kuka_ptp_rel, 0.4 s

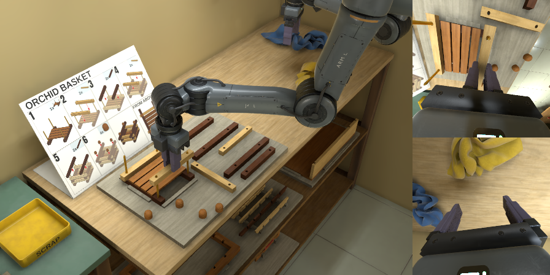R joints -11 -2 20 114 8 -103 -28, 335 -375 174, 0 0 -100, 0 100 0, 94. L joints 7 3 12 85 31 -93 32, 445 383 114, -1 0 -100, -96 26 0, 17. Torso joints 629. Base. Camera -20 1189 958, 32 -71 -63, -91 -41 0

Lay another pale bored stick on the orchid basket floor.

R: PTP_REL {A1 -0.01, A2 -0.02, A3 -0.06, A4 -0.01, A5 0.01, A6 0.02, A7 0.05}
L: PTP_REL {A1 2.25, A2 -3.54, A3 5.45, A4 -9.59, A5 -2.80, A6 9.88, A7 -1.89}
L: GRIP(0.0)
